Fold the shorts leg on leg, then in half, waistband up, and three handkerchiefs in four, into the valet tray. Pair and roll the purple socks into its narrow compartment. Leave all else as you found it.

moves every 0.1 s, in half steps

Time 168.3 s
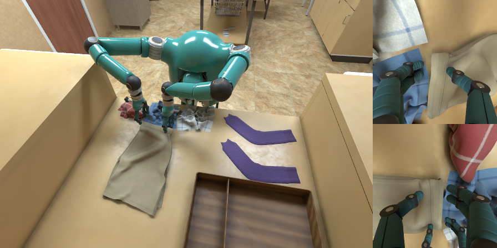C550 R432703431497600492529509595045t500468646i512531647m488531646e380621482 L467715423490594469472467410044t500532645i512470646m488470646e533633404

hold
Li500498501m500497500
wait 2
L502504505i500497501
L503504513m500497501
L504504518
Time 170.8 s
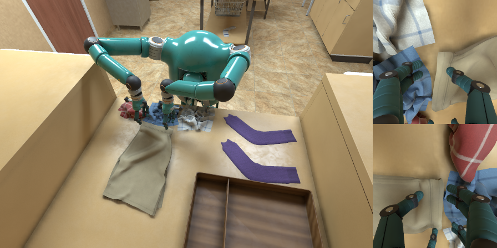C550 R432703431497600492529509595045t500468646i512531647m488531646e380621482 L469710426494598481471480406046t500532645i512468647m488468647e535632403

L495498466519500494500
L496500469516500495500
L497500480510500498500
hold
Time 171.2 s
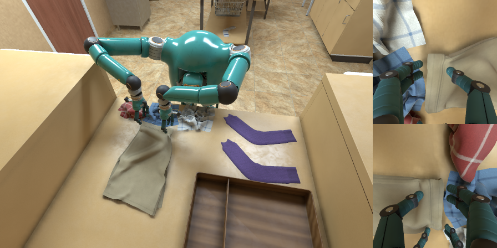C550 R432703431497600492529509595045t500468646i512531647m488531646e380621482 L468710421497600492471492405046t500532645i512469647m488468647e539635401

hold
hold
R493516501 L499504497
R488530501 L498510495
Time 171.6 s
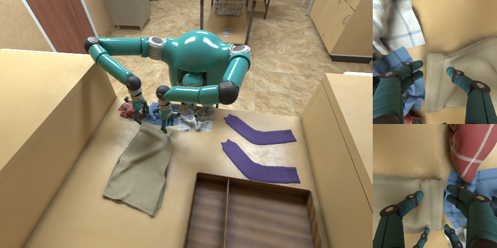C550 R431704431497600492529509595045t500468646i512531647m488531646e380622483 L468710420497600492471491405046t500532645i512469647m488468647e539635401

R491538500e497510496 L498516495
R496540500e500510491 L499516497
R498540499 L500518500
R500536500 L500520500
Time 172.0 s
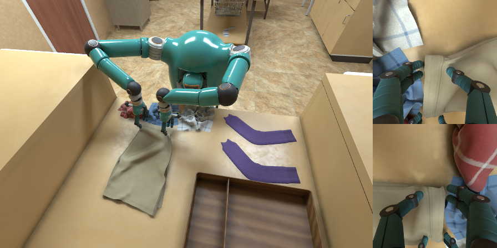C550 R430713431497600492529508595045t500468646i512531647m488531646e380625481 L468714420497600492471492405046t500532645i512469647m488468647e538637401

R500520500 L498512499
L499506502
R500500500
hold
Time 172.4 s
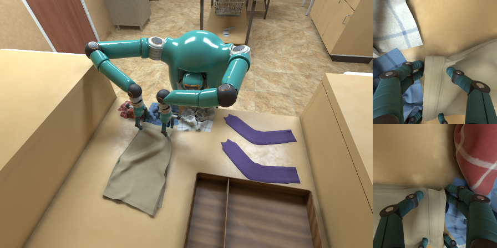C550 R430715431497600492529509595045t500468646i512531647m488531646e380626480 L467715420497600492471491405046t500532645i512469647m488468647e538638401

hold
R498502499 L501502498
R498504499 L501504498
R500506500 L500506500
R500506500 L500508500
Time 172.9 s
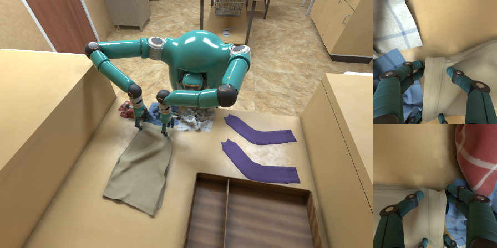C550 R430716431497600492529509595045t500468646i512531647m488531646e380626480 L467716420497600492471491405046t500532645i512469647m488468647e538638401

R500506500 L498508499
L499508497
hold
hold
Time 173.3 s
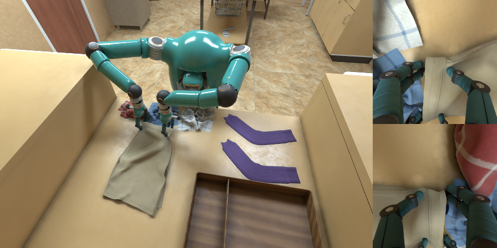C550 R430716431497600492529509595045t500468646i512530646m488530646e380626480 L467716420497600492471492405045t500532645i512469646m488469646e538639401

R499506497t500499500m500501501 L499506497498500499500
hold
hold
Rt500502500i500498501m500499501 Lt500498500i500502501m500503501
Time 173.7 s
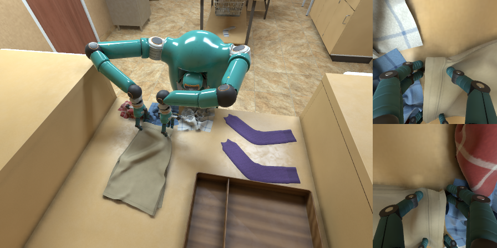C550 R430716431498600492529508595046t500468646i512531646m488530646e380627480 L467716420498600492470492405045t500532645i512469646m488469646e538639402

Rt500505499i500497500m500498500 Lt500495499i500503500m500503500
R500504500t500511498i500493499m500493499 Lt500489498i500507499m500507499
Rt500516496i500488498m500488498 Lt500484496i500512498m500512498
Rt500511497i500491498m500491498 Lt500490498i500509499m500509499
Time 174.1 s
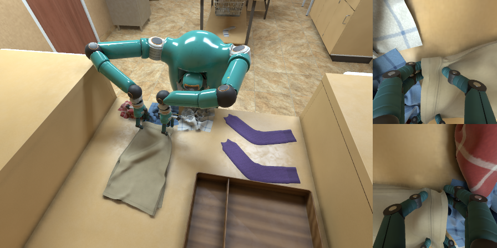C550 R430717431497600492529508595025t500480643i512523645m488522645e380627480 L467717420498600492471492405026t500520643i512477645m488477645e538639401

Rt500508498i500492499m500492499 Lt500505502i500498501m500499501
R500502500t500502500i500496500m500497500 Lt500510503i500494502m500495502
R500504500t500500501i500499501m500499501 L502504501t500511503i500493502m500493502
R500506500t500498502 Lt500508502i500494502m500494502
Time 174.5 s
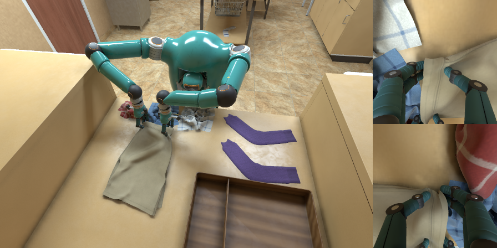C550 R430717431497600492529509595018t500483643i512518645m488518645e380627479 L467716420497600492471491405035t500528646i512476646m488476646e538639401

R500506500t500498502i500502501m500501501 L502508501i500494502m500494502
Li500493502m500494502
Rt500497501 Lt500501500m500493502
Rt500497501 Lt500497499i500497501m500497501
Rt500496501i500503501m500503501 Lt500493498i500502500m500502500
Rt500494502i500505502m500504502 Lt500488497i500506499m500506499
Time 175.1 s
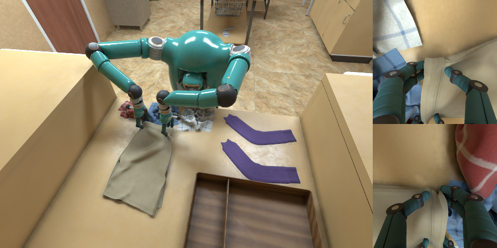C550 R430717431497600491529509595019t500481644i512518645m488518645e380627480 L467717420497600492471492405032t500527645i512477646m488477646e538639401

Rt500493502i500506502m500506502 L500506500t500486496i500509498m500509498
R500504500t500493502
Rt500494501i500507502m500507502 Lt500495499i500504499m500504499
Rt500495501i500507502m500507502 L501504498t500499501i500501501m500501501
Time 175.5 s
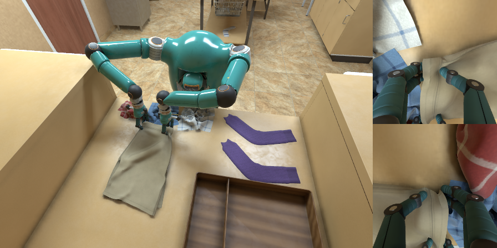C550 R430717431497600491529509595027t500475645i512520645m488520645e380627480 L467717420497600492471491405017t500518643i512484644m488484645e537639401

Rt500496501i500508502m500508502 L502506501t500501501i500499501m500499501
Ri500508502m500508502 Li500499501
Ri500508502m500508502 Lt500502501m500499501
Rt500502500i500503502m500503502 Li500498501
Rt500507498i500498500m500498500 Lt500502501i500497501m500497501
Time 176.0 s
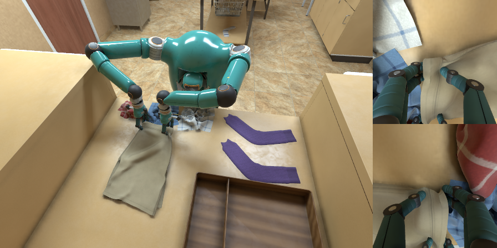C550 R430716431497600491529509595030t500474646i512522646m488522646e380627479 L467717420497600491471491405017t500519644i512484645m488484645e538639402

Rt500513496i500493498m500493498 Lt500503501i500495501m500495501
R499506502t500516494i500490497m500489497 Lt500504502i500494502m500494502
Rt500514495i500489497m500489497 Li500497501m500497501
Rt500511497i500491498m500491498 Lt500499501i500500501m500500501
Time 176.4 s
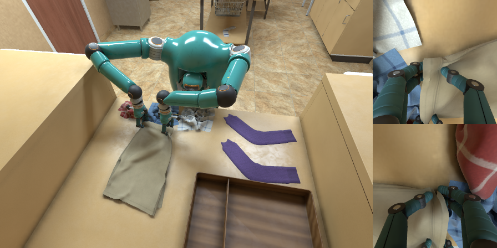C550 R430717431497600492529509595008t500488641i512513644m488513644e380627479 L467717420497600491471491405020t500520645i512483645m488483645e538639401

R500502500t500505499i500495499m500495499 Lt500495499i500503500m500503500
R500504500t500501501i500499501m500498501 L503506499t500493498i500505499m500505499
R500506500t500499502i500502502m500500501 Lt500495498i500504499m500504499
Rt500497502i500503502m500501501 L500506500t500498500i500501500m500502500
Rm500501501 Lt500500501m500500501
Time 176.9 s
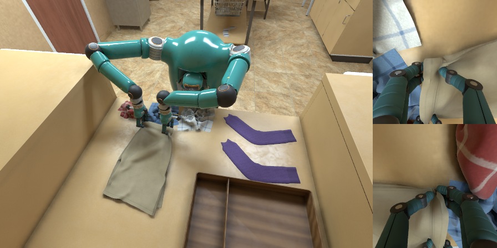C550 R430717431497600491529509595004t500490642i512511644m488512644e380627479 L467717419497600491471491405014t500517644i512486645m488486645e538639402

Rt500496502i500502501m500501501 L502508501t500501501i500499501m500499501
Rm500501501 Lt500499500m500500501
Rt500496502i500503501m500502501 Lt500496499i500502500m500502500
R498506499t500495503i500504502m500504502 L500508500t500494498i500504499m500503499
Rt500498502i500501501m500501501 L500506500t500488496i500508497m500508497
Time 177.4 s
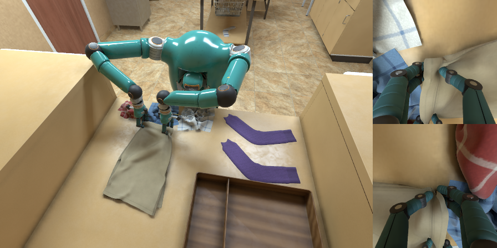C550 R430717431497600491529509595007t500488643i512512645m488512645e380627479 L467717420497600491471491405012t500517644i512487645m488487645e538639402

Rt500502500i500498500m500498500 Lt500484494i500511496m500511496
L502506501
R499504502t500503499i500496499m500496499 Lt500485493i500510496m500511496
R499504502t500508497i500493498m500493498 L502508501t500483492i500512495m500512495
Rt500513494i500490496m500489496 Lt500482491m500512495
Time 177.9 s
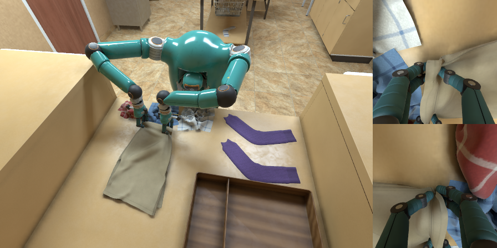C550 R430717431497600491529509595003t500489643i512509645m488511645e380627480 L467717419497600491471491405005t500513643i512490644m488491644e538639401

R500506500t500517492i500488495m500486494 L502506501i500512495
Rt500516492i500488495m500486494
R499506502i500489495 Lt500482492
R499506502 L502508501
Rt500516492i500489495
Lm500512495
Li500513495
Rm500486494
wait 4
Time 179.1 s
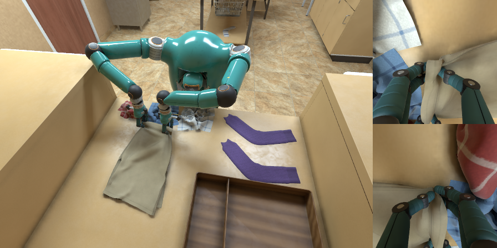C550 R430717431497600491529509595000t500492642i512506644m488509645e380627479 L467717419497600491471491405005t500513643i512491645m488491644e538639401

R498494499503500499500 L501494498504498497500
R499480497505500498500 L501480498506498496500
R498468495507500499500 L498468495508500497500t500482491m500512495
R498462495508500497500i500488495 L498462495508500497500m500513495
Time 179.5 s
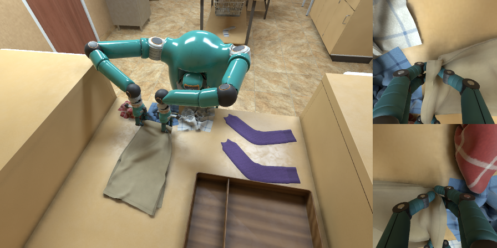C550 R429712430498600495529505596000t500493642i512507644m488509645e380625480 L467712419499600495471495404004t500512643i512491644m488491644e538637401

R498462495506500496500 L500462496506500496500
R499462493505500498500t500516492m500486494 L498462495505500498500t500482491
R498466495507500499500 L498466495507500499500i500513494
R500470496505500498500i500488494 L501470494505500498500
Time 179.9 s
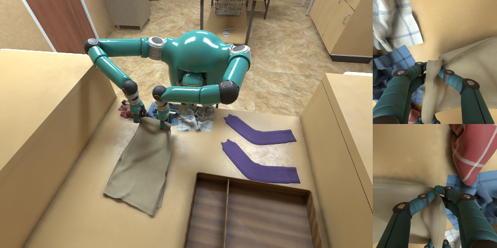C550 R429704429500600500529501596000t500493643i512507645m488509645e380622480 L467704418500600500471500404003t500512643i512491644m488491645e539634401

R499482497i500487494 L500482496504500497500
Rt500516491m500485493 L500494500
R500502500502500501500
hold
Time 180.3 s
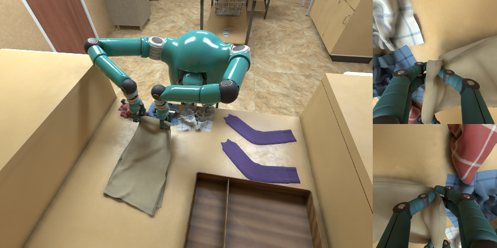C550 R429703429500600501529500596000t500493643i512507645m488509645e381621481 L467703418501600501471501404003t500512643i512491644m488491645e539633401

hold
R500486500 L500486500499498502500
R499470502498500499500 L500470500
R499460502 L502460501497500501500
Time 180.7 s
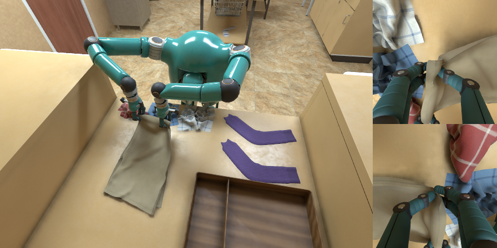C550 R429698429500600500529500596000t500493643i512507645m488509645e380620481 L467698417500600500472500404003t500512643i512491644m488491645e539631401

R499458502497498501500 L501458503497500501500
R498456499497498501500e503478513 L501456503497498501500
R498454499497498501500e502478514 L500454500496498503500
R498454499497500501500e502480514 L500452500
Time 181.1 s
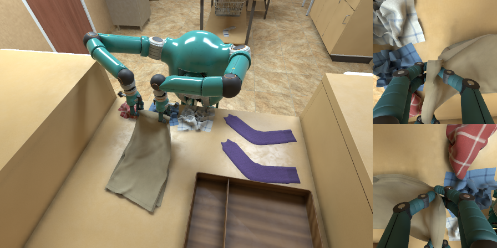C550 R429689429500600498528502596000t500493643i512506645m488509645e381616485 L467689417499600497472497404003t500512643i512491644m488491645e540626402

R500452500497500501500 L502452501497498501500
R498452499497498501500 L500450500497498501500
R498454499497498501500 L500452500497500501500
R499450497496500500500 L500450500496500500500
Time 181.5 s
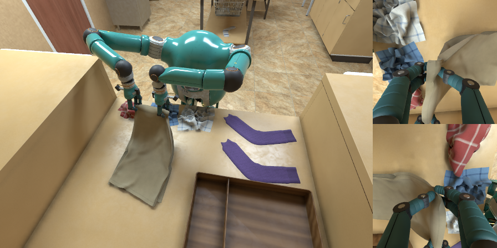C550 R429678428499600495527505596000t500493643i512506645m488509645e381613487 L467678417498600495473495404003t500512643i512491644m488491645e541619403

R498450499497500501500 L500450500496500500500
R498452499496500503500 L500452500497500501500
R498454499496500503500 L499454497496500503500
R498456499497500501500 L499454497
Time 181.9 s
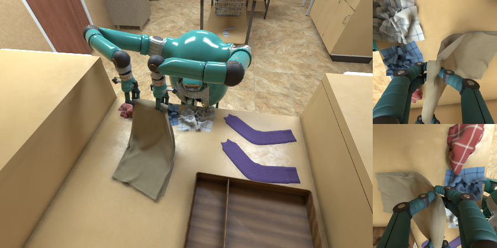C550 R428668428498600492527508596000t500493643i512506645m488509645e381610489 L467668417497600492473492404003t500512643i512491644m488491645e542614405

R498458499497500501500 L499456497497500501500
R497460496497500501500 L499460497496500500500
R499466497497500501500 L499464497
R500478500 L498478499
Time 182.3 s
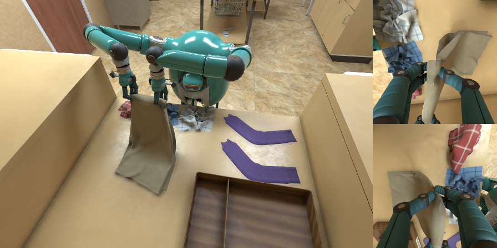C550 R428660427497599490527510596000t500493643i512506645m488509645e382608490 L466660417497599490473490404003t500512643i512491644m488492645e541609407

hold
hold
hold
L502500501
hold
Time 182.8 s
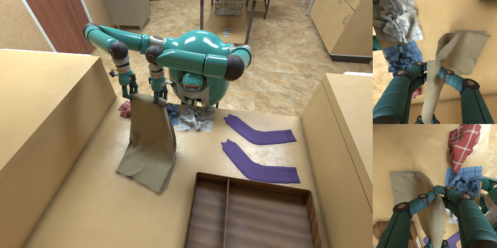C550 R428660428497599490527510596000t500493643i512506645m488509645e382608491 L466660417497599490473490404003t500512643i512491644m488492645e541609407

hold
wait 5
R500498500 L500496500
R498482499497502501500e505486507 L501482498497500501500
R498466499495502502500e506482510 L499466497496502503500
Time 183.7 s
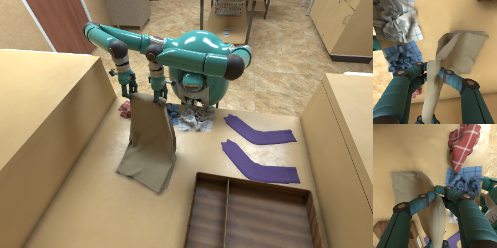C550 R428657427497599489528511595000t500493643i512506645m488509645e383607491 L466658416497599489473489404003t500512643i512491644m488492645e541608408

R499468502495502502500e503490508 L499468497496502504500
R498480499496502500500 L496478494496502504500
R495498488497502501500 L495498484494502504500
R491508478497502501500 L493506474
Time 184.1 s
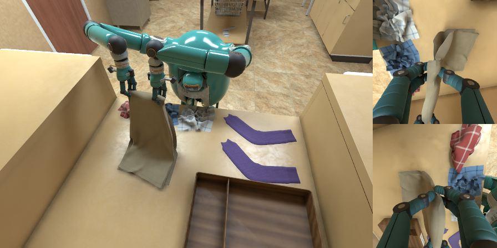C550 R427654426496599486529514595000t500493643i512506645m488509645e383605492 L465654415494599486472485405003t500512643i512491644m488492645e542606408

R490514466497502501500 L490514466496502503500
R489518461497502501500 L489520461496502504500i500513495
R486522457497502501500 L489522456494502504500
R486524457497502501500 L489522456494502504500
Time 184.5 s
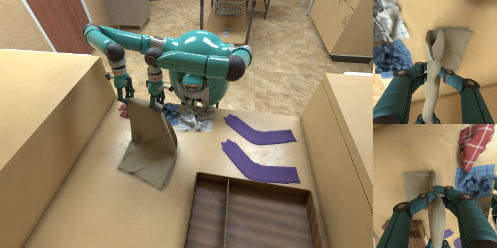C550 R425658417495599485530516594000t500493643i512506645m488508645e384607487 L463658405491598483471481406003t500512644i512491644m488492644e542609407

R488524462497502501500 L489524461
R488524467 L489526465496500503500t500481491
R489526468 L490526466496500504500
R489528468 L490528466496500504500m500513494
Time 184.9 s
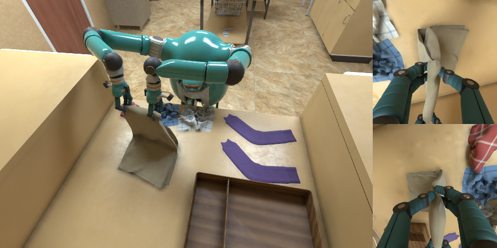C550 R422664410495599484531517594000t500493643i512506645m488509645e384609482 L460664397489597480471478407003t500512644i512491645m488492645e541613406

R489532468 L490530466496500504500t500481490i500514494
R489532468e504506484 L489532468496502503500m500514494
R490534470 L490534470496502503500
R490534470498502499500 L491534469496500504500
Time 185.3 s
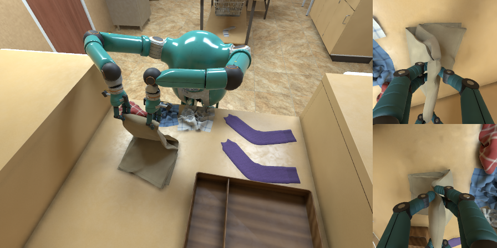C550 R420671403495599484531517594000t500493643i512506645m488508645e386611477 L458671391486597478470475408003t500512644i512492644m488492645e541617404

R490536470 L491534469496500504500
R489536470 L491538469496500503500
R490536470 L490536470496502503500
R489534472 L490534470496502504500
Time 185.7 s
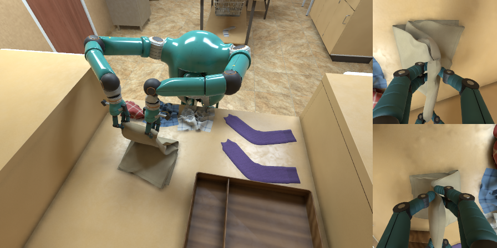C550 R418679397495599484532517593000t500493643i512506645m488509645e386615473 L456679384484596476470472409003t500512644i512492644m488492645e540622403

R489534472499502502500 L491532469
R490534470 L490534470496500503500
R490534470 L490534470496500503500
R489532472 L490532470496500503500
